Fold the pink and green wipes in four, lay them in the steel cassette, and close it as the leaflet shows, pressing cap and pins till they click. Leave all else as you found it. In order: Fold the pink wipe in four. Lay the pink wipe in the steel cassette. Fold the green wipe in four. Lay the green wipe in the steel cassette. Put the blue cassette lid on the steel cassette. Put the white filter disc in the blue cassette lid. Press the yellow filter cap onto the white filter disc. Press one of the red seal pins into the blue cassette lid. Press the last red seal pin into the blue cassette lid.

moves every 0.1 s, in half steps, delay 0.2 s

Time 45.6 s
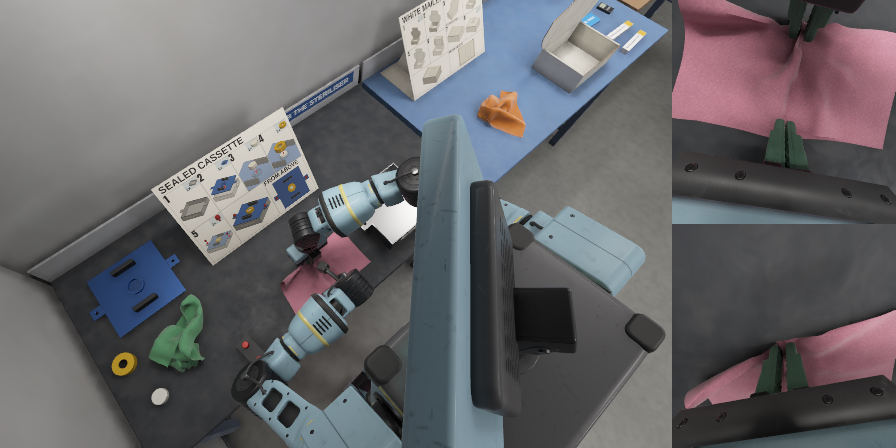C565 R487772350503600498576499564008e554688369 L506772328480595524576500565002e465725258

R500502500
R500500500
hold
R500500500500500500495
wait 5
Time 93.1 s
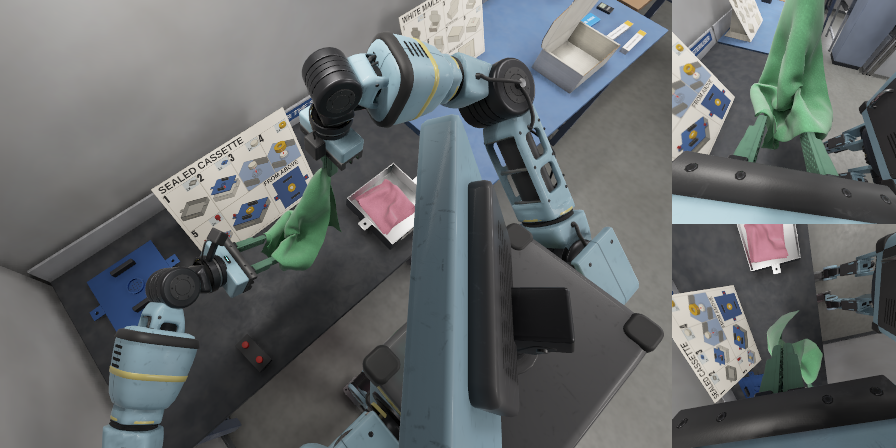C565 R502652353500600500565500424002e573622373 L469686325564553555565500424044e432666219

L519590517504502495500e500532511
L527594520504500495500e499534517
L521580517504500495500e501534513
L517562511503500497500e501530513
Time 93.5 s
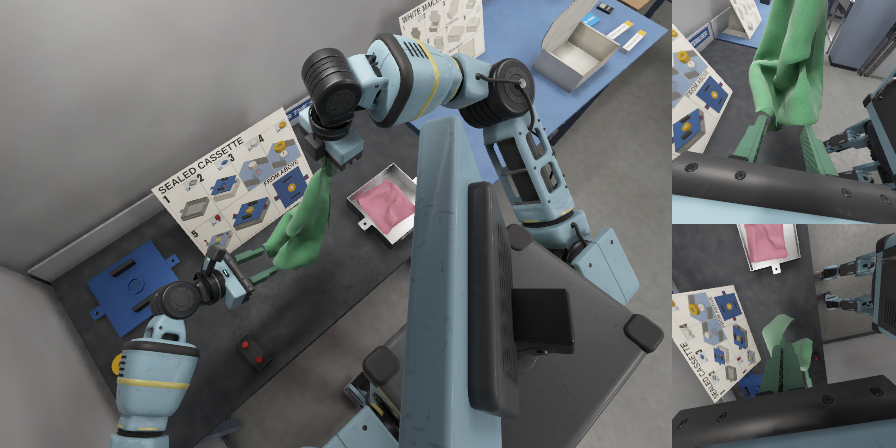C565 R502652353500600500565500424002e573622373 L468700324566550556565500424044e433672217

L508536508503500499500e501516507
L504518502
hold
hold
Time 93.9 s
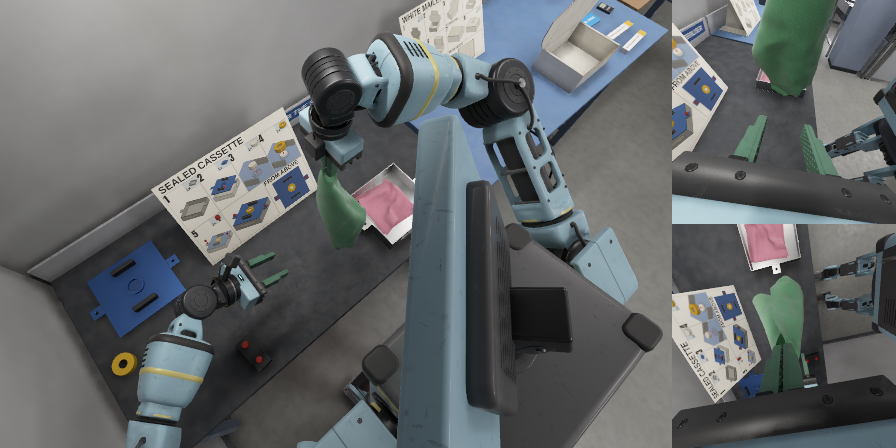C565 R502652353500600500565500424002e573622373 L472714327567547557565500424044e433678220

hold
hold
hold
hold
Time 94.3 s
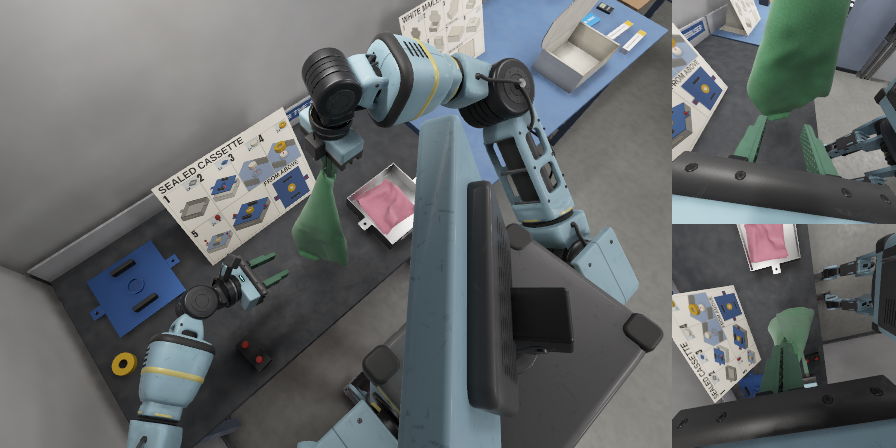C565 R502652353500600500565500424002e573622373 L472714327567547557565500424044e433678220

hold
hold
hold
hold
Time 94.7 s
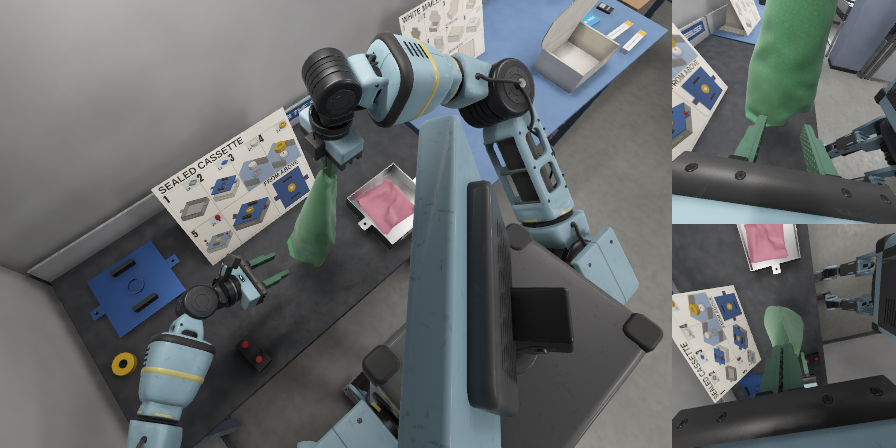C565 R502652353500600500565500424002e573622373 L472714327567547557565501424044e433678220

hold
hold
hold
hold
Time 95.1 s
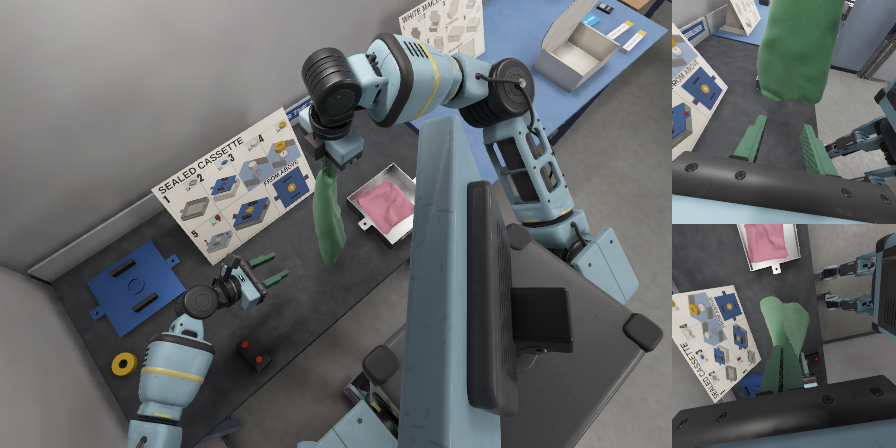C565 R502652353500600500565500424002e573622373 L472714327567547557565501424044e433678220

hold
hold
hold
hold
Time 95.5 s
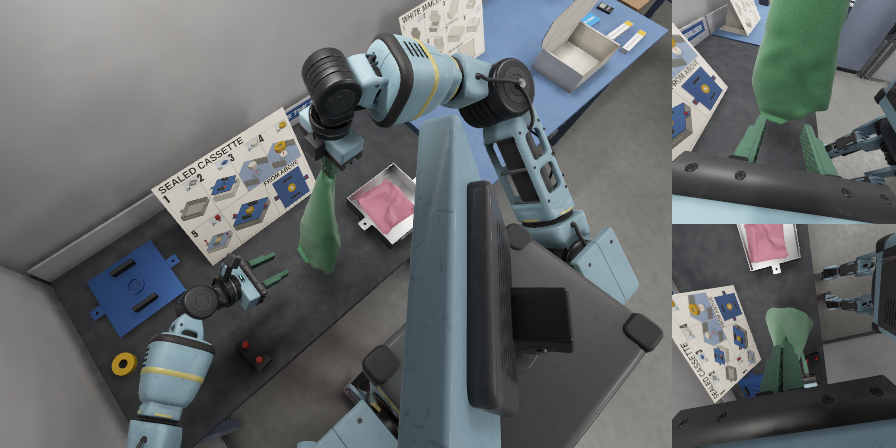C565 R502652353500600500565500424002e573622373 L472714327567547557565501424044e433678220

hold
hold
hold
hold
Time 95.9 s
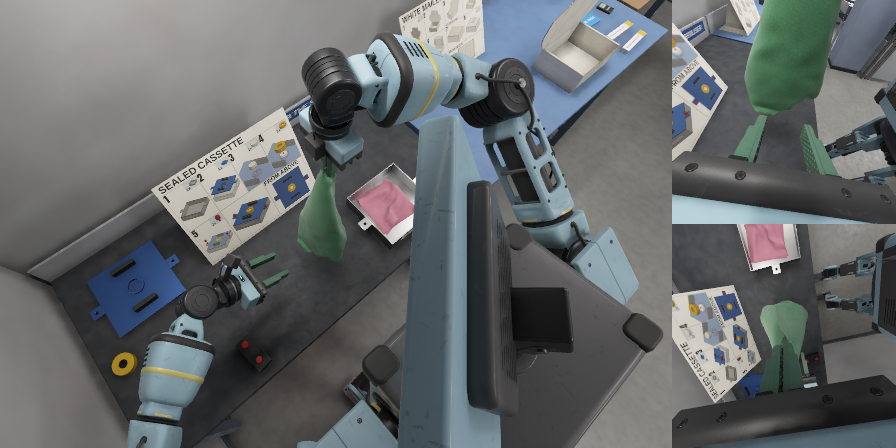C565 R502652353500600500565500424002e573622373 L472714327567547557565501424044e433678220

hold
hold
hold
hold
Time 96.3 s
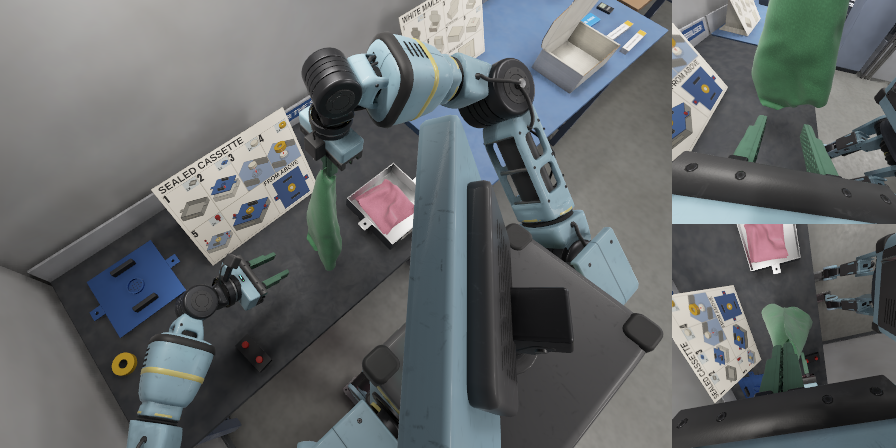C565 R502652353500600500565500424002e573622373 L472714327567547557565501424044e433678220

hold
hold
hold
hold
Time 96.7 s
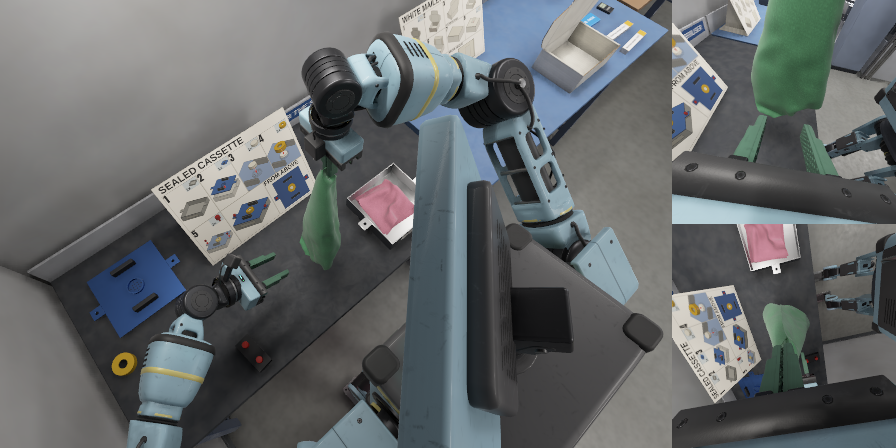C565 R502652353500600500565500424002e573622373 L472714327567547557565501424044e433678220

hold
hold
hold
hold
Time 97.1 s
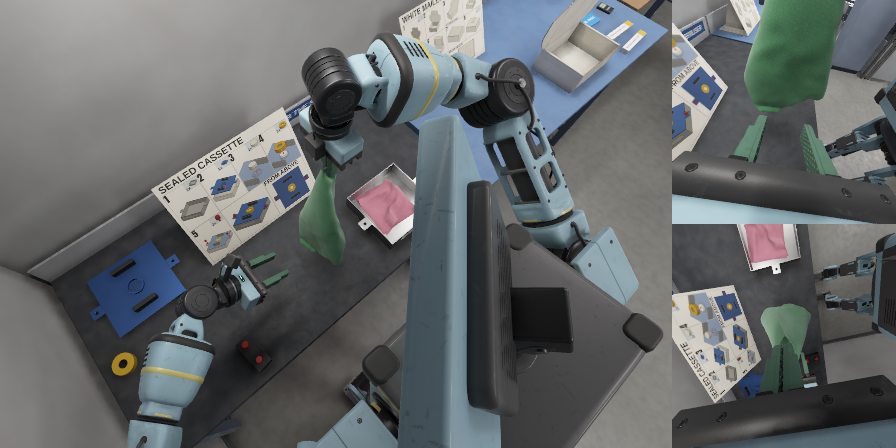C565 R502652353500600500565500424002e573622373 L472714327567547557565501424044e433678220

hold
hold
hold
hold
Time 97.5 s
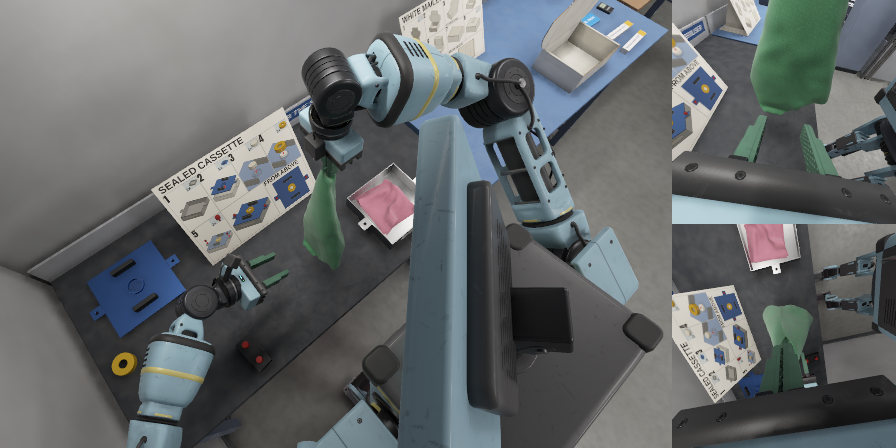C565 R502652353500600500565500424002e573622373 L472714327567547557565501424044e433678220

hold
hold
hold
hold
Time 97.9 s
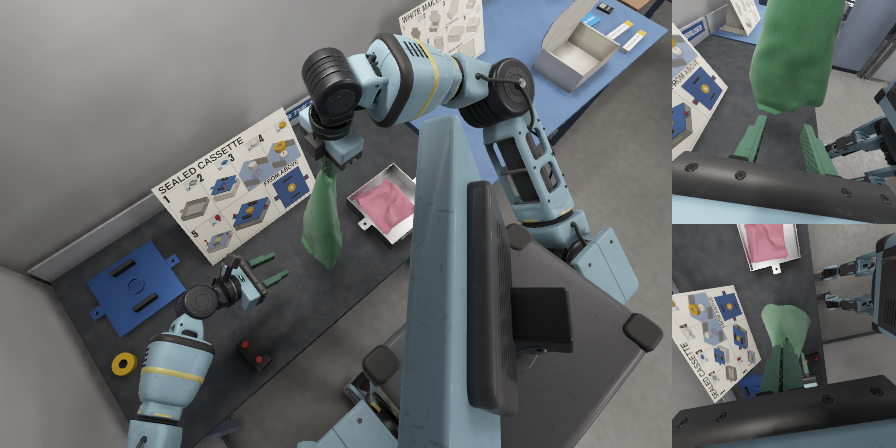C565 R502652353500600500565500424002e573622373 L472714327567547557565501424044e433678220

hold
hold
hold
hold
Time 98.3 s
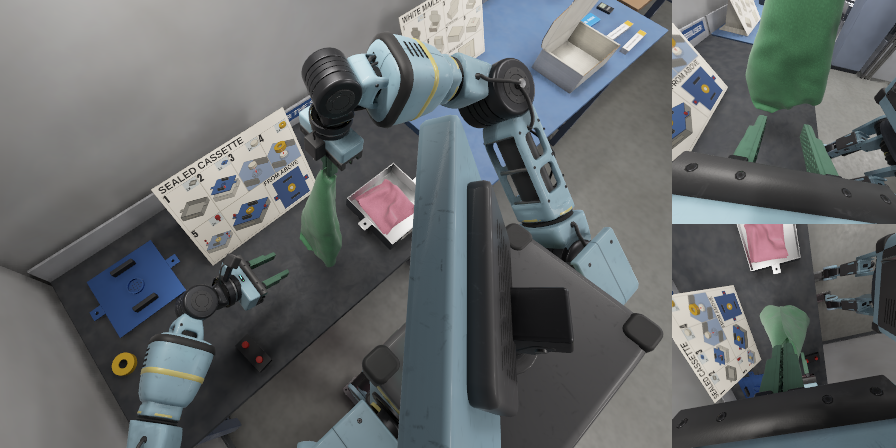C565 R502652353500600500565500424002e573622373 L472714327567547557565501424044e433678220

hold
hold
hold
hold
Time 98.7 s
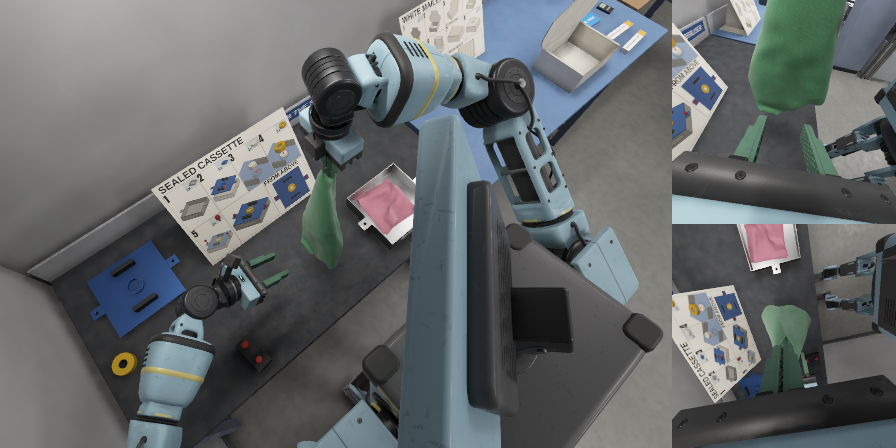C565 R502652353500600500565500424002e573622373 L472714327567547557565501424044e433678220

hold
hold
hold
hold
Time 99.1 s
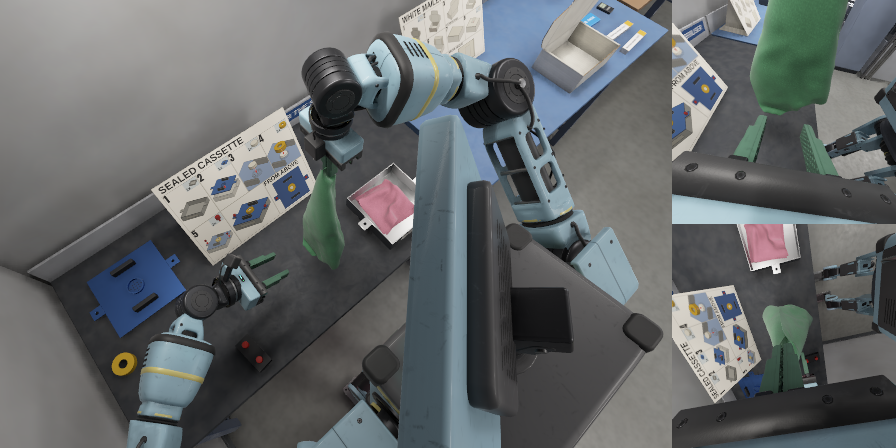C565 R502652353500600500565500424002e573622373 L472714327567547557565501424044e433678220

hold
hold
hold
hold
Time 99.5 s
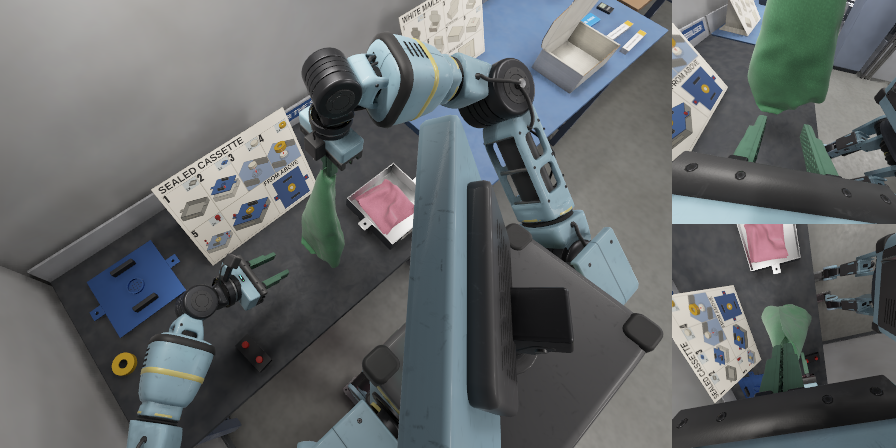C565 R502652353500600500565500424002e573622373 L472714327567547557565501424044e433678220

hold
hold
hold
hold
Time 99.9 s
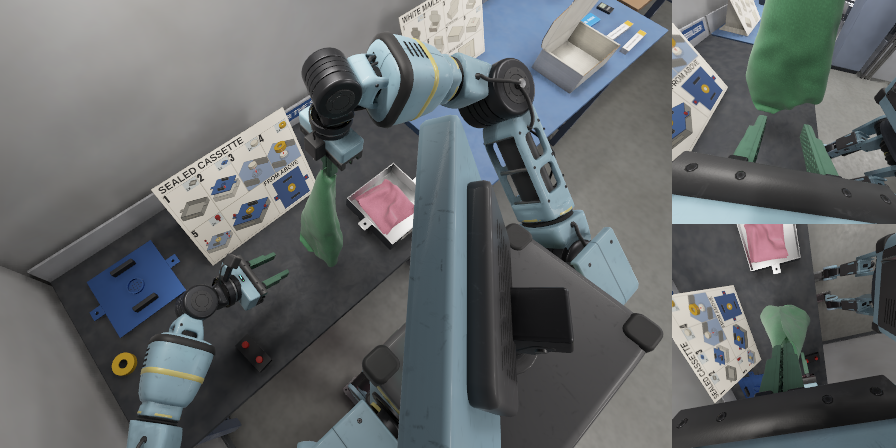C565 R502652353500600500565500424002e573622373 L472714327567547557565501424044e433678220

hold
hold
hold
hold
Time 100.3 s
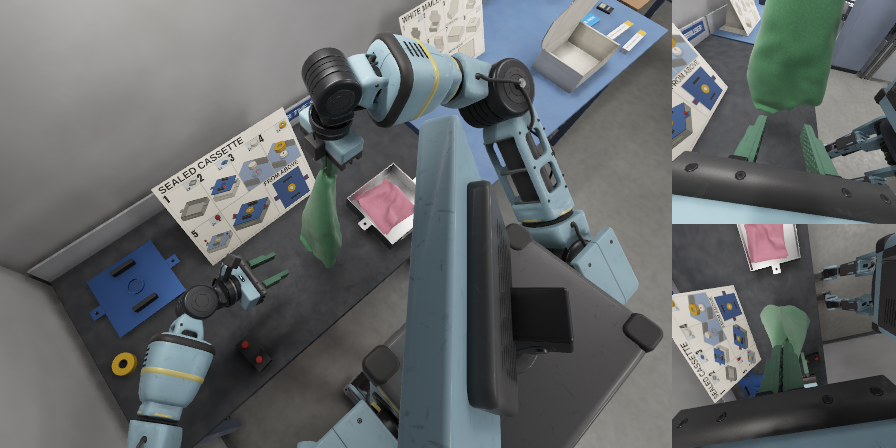C565 R502652353500600500565500424002e573622373 L472714327567547557565501424044e433678220

hold
hold
hold
hold
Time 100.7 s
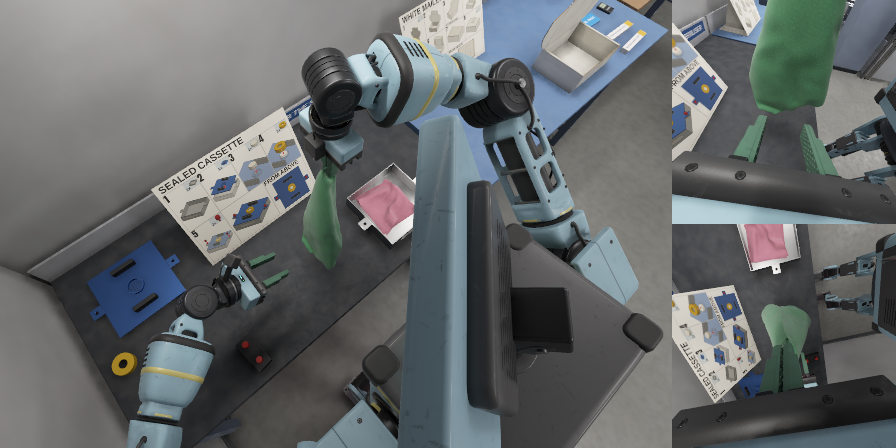C565 R502652353500600500565500424002e573622373 L472714327567547557565501424044e433678220

hold
hold
hold
hold
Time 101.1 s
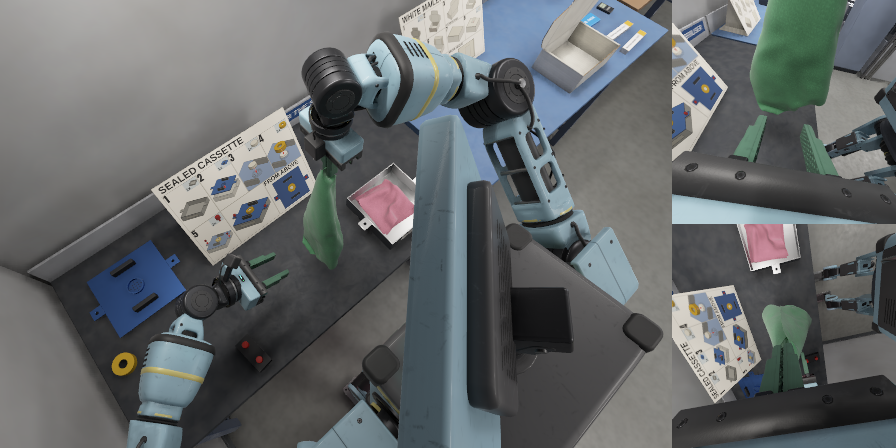C565 R502652353500600500565500424002e573622373 L472714327567547557565501424044e433678220

hold
hold
hold
hold
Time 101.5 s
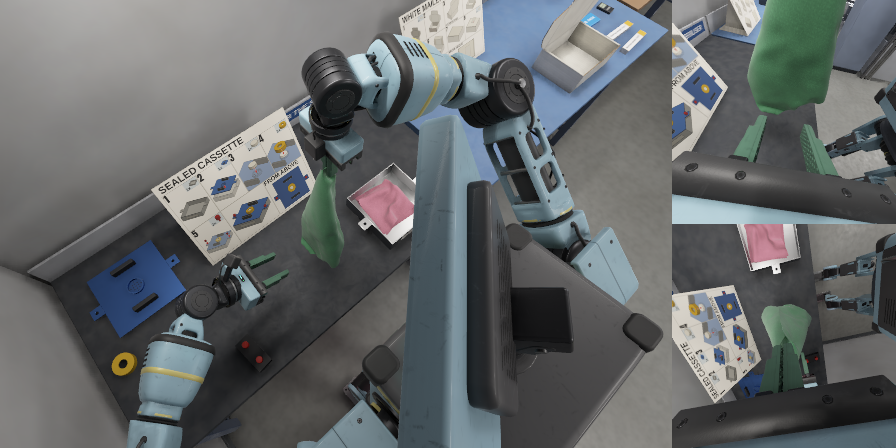C565 R502652353500600500565500424002e573622373 L472714327567547557565501424044e433678220

R499500502500520500500 L505502498503496497492
R497500501500544500500 L512502496507490494500
R497500501500566500500e504484491 L518502492512486492500
R497498503500578500500 L520502489515484491500
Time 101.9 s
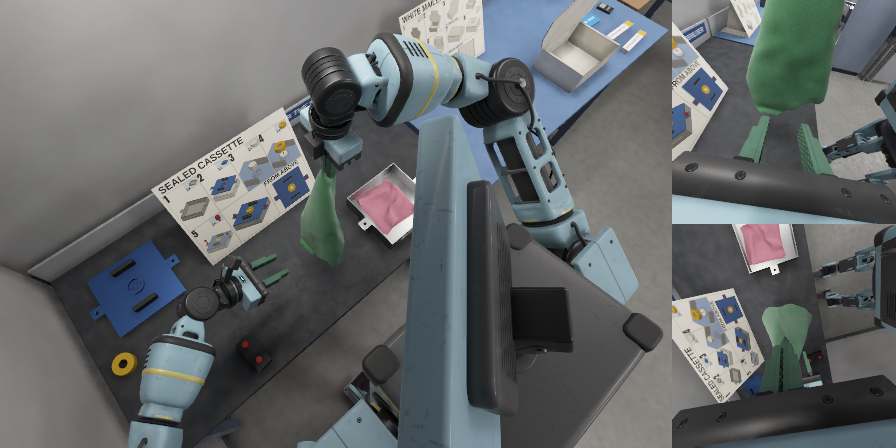C565 R502652353500600500557500418002e573622373 L472715327567545559566501425036e433678219

R498498504500586500500 L523504486518484488500
R498502506500586500500e503480488 L525506487518482488500
R496500505500586500500 L527504487518482488500
R497498503500586500500 L527502487518482488500e522538462
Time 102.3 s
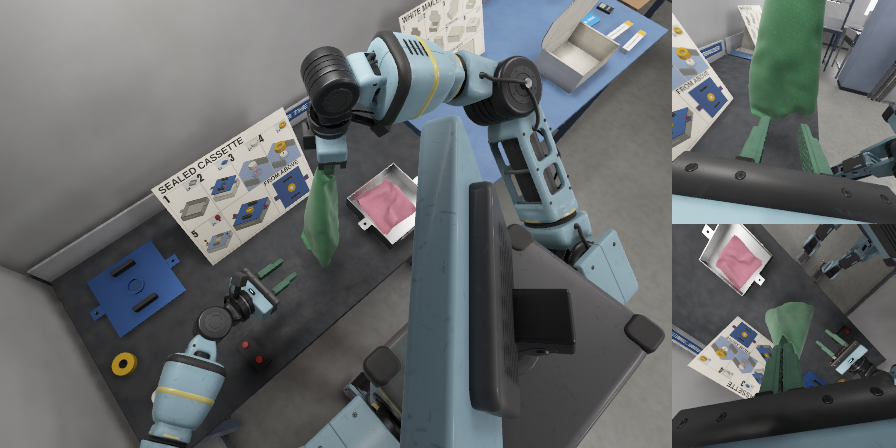C565 R502652354500600500502500400002e574619371 L477715324562533571575504433036e436681212

R498500504500586500500 L524504488518482488500e527550461
R498500504500586500500 L522504489518482488500e532556464
R497500503500586500500 L522504494518482488500e537562468
R497496503500586500500 L520500499518482488500e544570473
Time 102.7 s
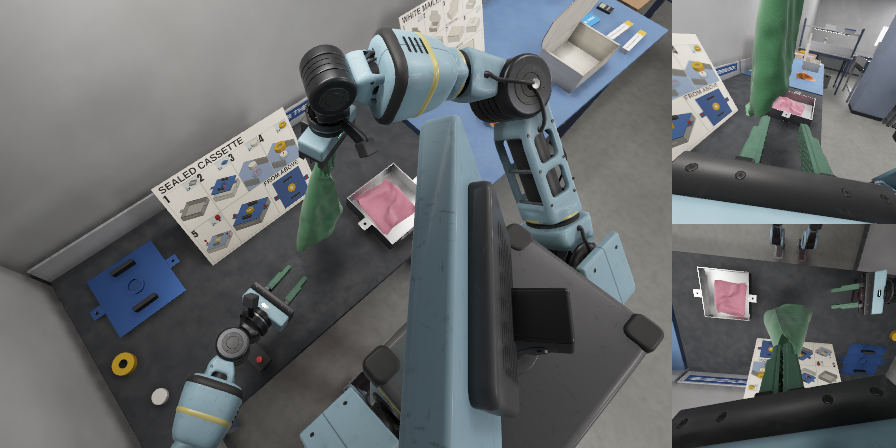C565 R501652355500600500442500419002e575615369 L482716322554519582583505445036e440689203

R496500505500586500500 L520504508518482488500
R498502506500586500500e502484486 L522508520515482489500
R498498504500586500500 L520506530513484490500
R498498504500586500500 L517504537512488492500e545574523
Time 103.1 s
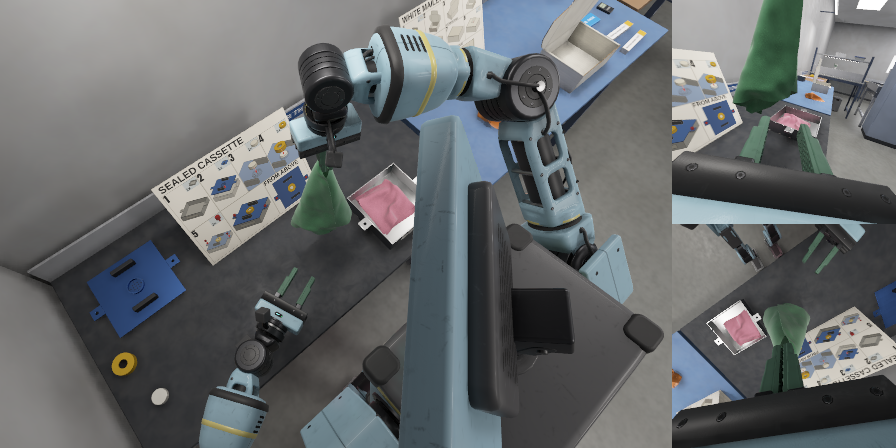C565 R500652355500600500405500469002e575611366 L487717322543503590590504457036e449703198

R496502505500586500500e499482480 L514506540511490494500e546570530
R496500505500586500500 L513504542509488493500e543562531
R497496503502586501500 L511502537509490493500e539552531
R498502504500582500500e498498495 L510506532509492495500e536544528
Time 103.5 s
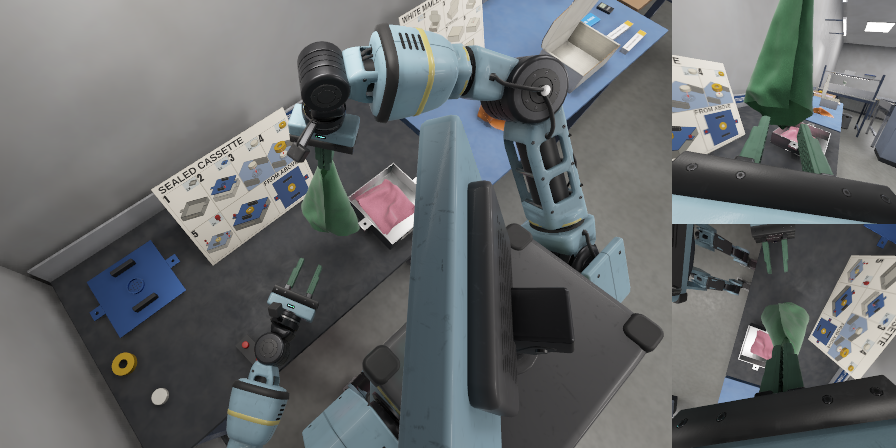C565 R500652356501600500405501532002e575608362 L490718330535493594594502465036e458719202

R497500501500568500500 L507502525506494496500
R498498504500550500500 L505500519503494497500
R499502502500526500500
hold
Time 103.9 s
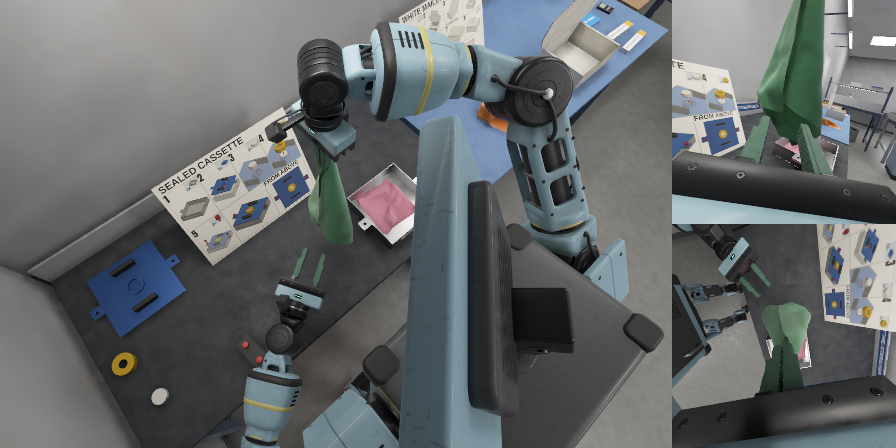C565 R499652357501600500436500577002e575606360 L492719337529487595596500471036e466728208

L500500500
hold
hold
R500500500500502500500
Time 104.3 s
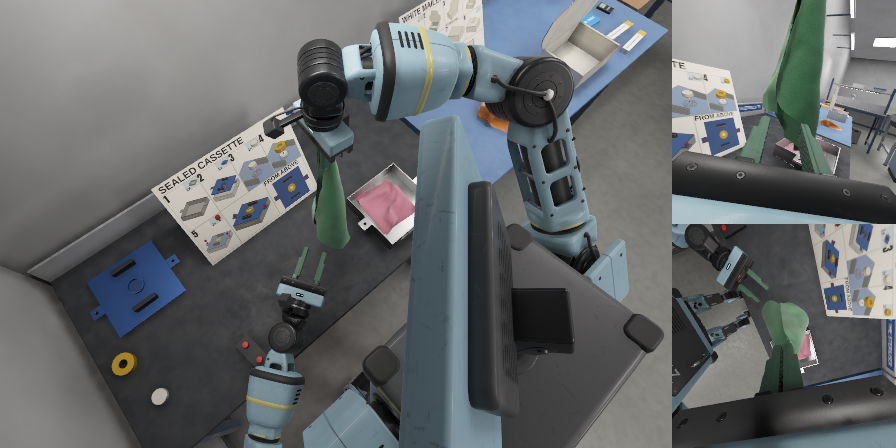C565 R499652357500600500442500581002e575605359 L492719338528487595596500472036e467729209

hold
hold
hold
hold
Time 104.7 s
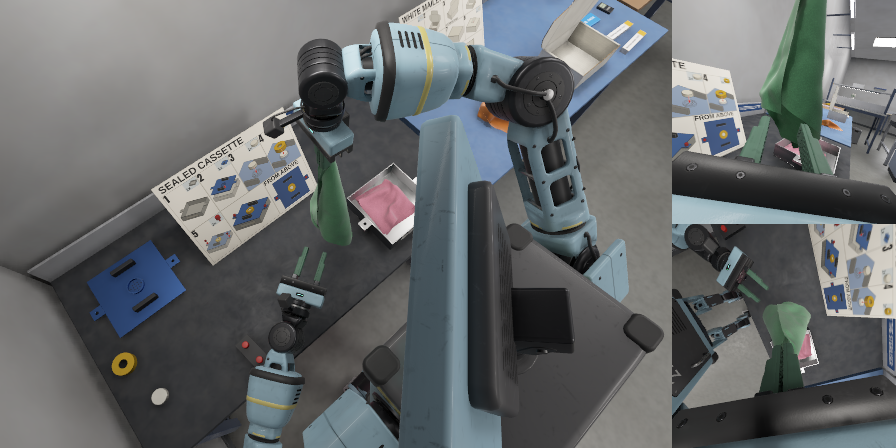C565 R499652357500600500442500582002e575605359 L492719338528487595596500472036e467729209

hold
hold
hold
hold
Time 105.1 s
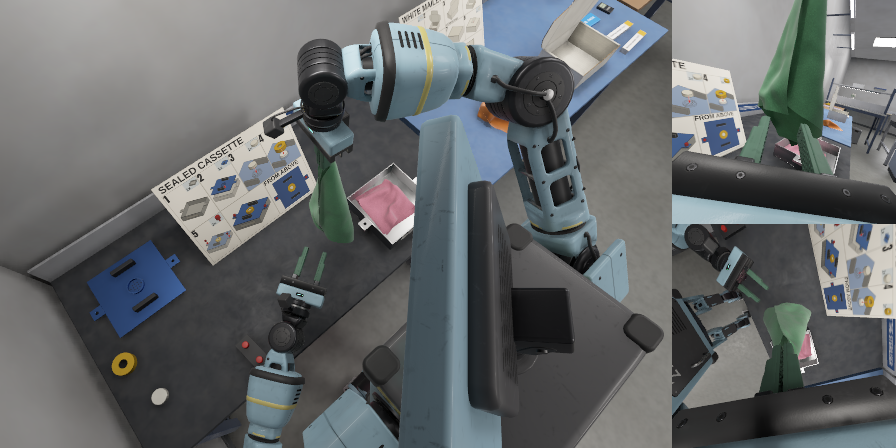C565 R499652357500600500442500582002e575605359 L492719338528487595596500472036e467729209

hold
hold
hold
hold
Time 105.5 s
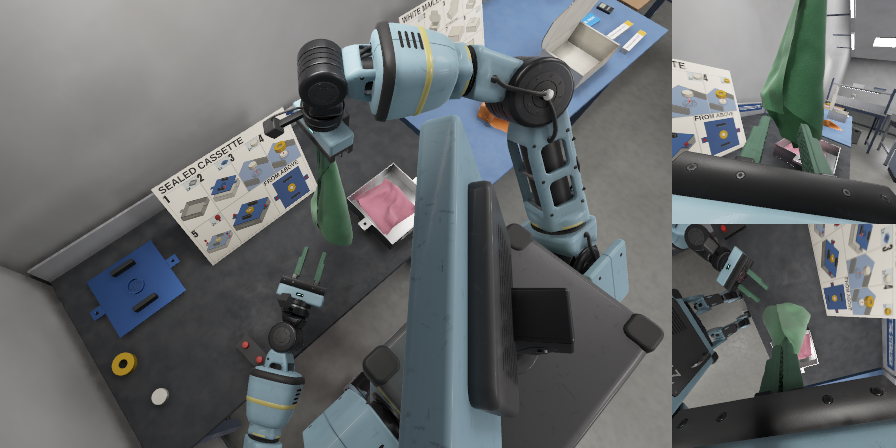C565 R499652357500600500442500582002e575605359 L492719338528487595596500472036e467729209

hold
hold
hold
hold
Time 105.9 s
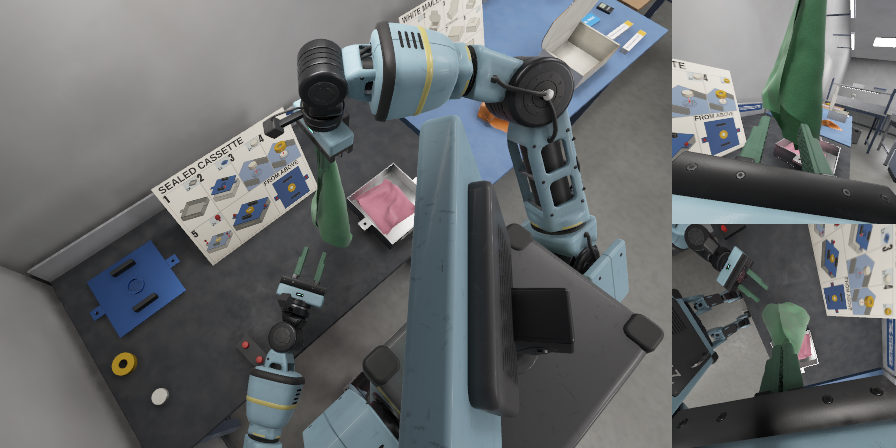C565 R499652357500600500442500582002e575605359 L492719338528487595596500472036e467729209

hold
hold
hold
hold
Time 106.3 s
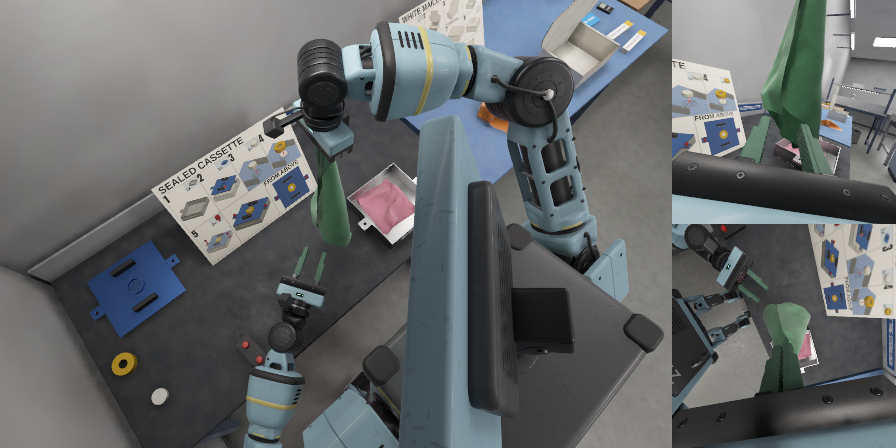C565 R499652357500600500442500582002e575605359 L492719338528487595596500472036e467729209

hold
hold
hold
hold
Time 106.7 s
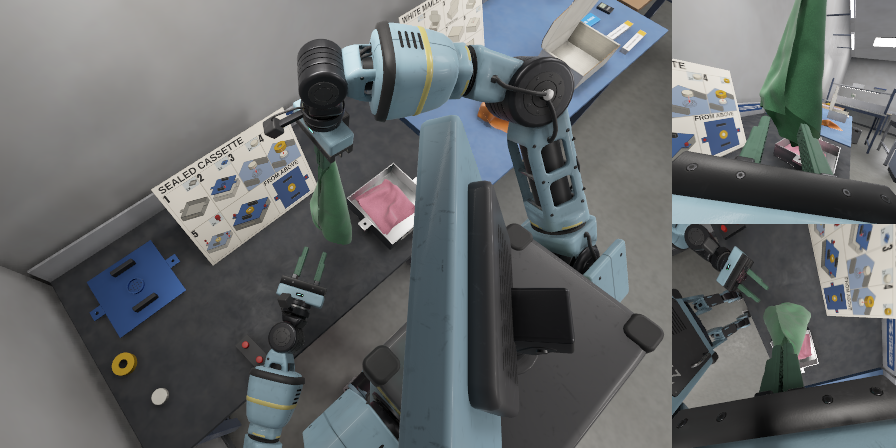C565 R499652357500600500442500582002e575605359 L492719338528487595596500472036e467729209

hold
hold
hold
hold
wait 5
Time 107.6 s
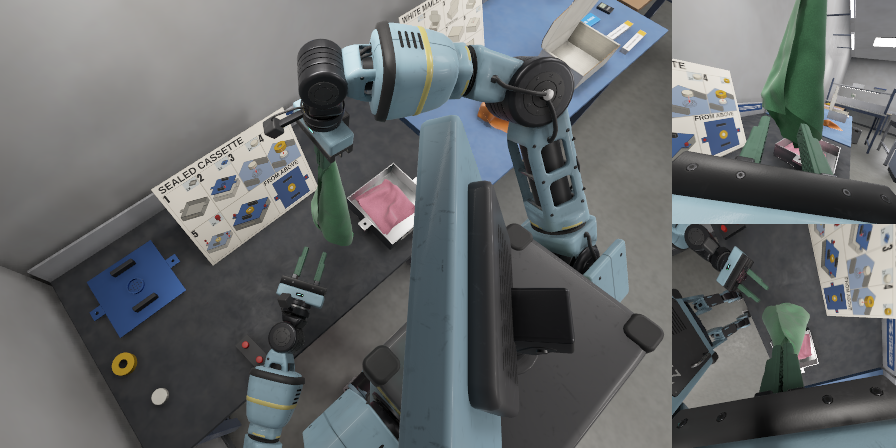C565 R499652357500600500442500582002e575605359 L492719338528487595596500472036e467729209

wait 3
L503502519512498496491
L504504536525494493500
L508502542519494495500
L508494542510498498500
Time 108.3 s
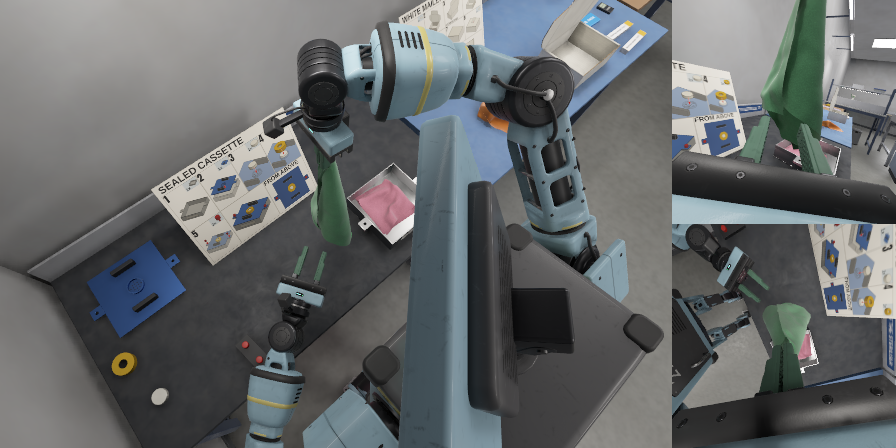C565 R499652357500600500442500582002e575605359 L492720340527481594596500473028e478738213

L507490540
L508490538
L511490537
L510490532
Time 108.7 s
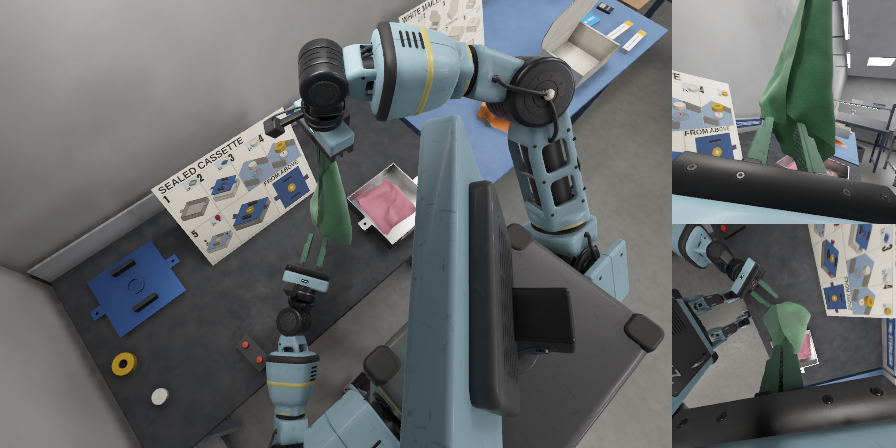C565 R499652357500600500442500582002e575605359 L494719348525473593597500474027e483741220

L505496519
hold
L500500500
hold
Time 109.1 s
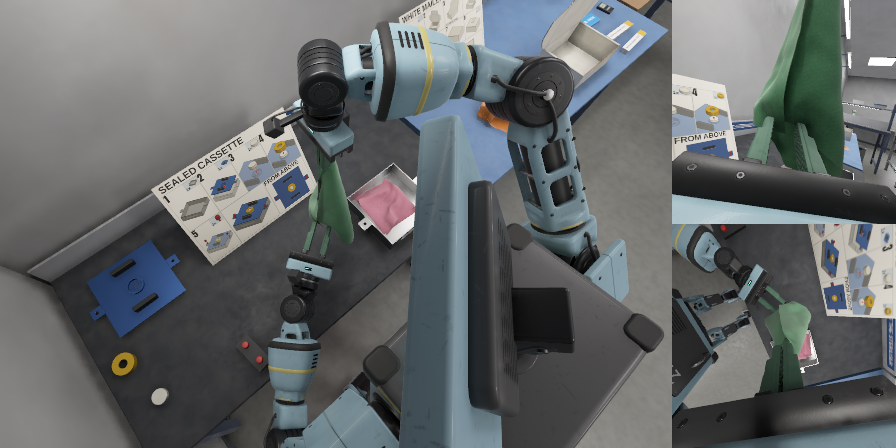C565 R499652357500600500442500582002e575605359 L495717355524473593597500475027e481741227

hold
hold
hold
hold
